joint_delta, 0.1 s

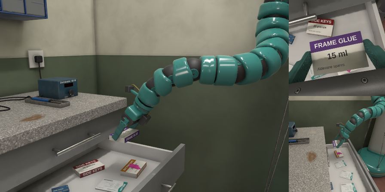R joints 30 3 -28 20 109 20 28, 655 -274 156, 41 -41 -81, -71 -70 0, 98. Torso joints 670. Camera 813 537 449, -27 -94 -19, -96 28 0

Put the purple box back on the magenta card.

R532488521485509476542498
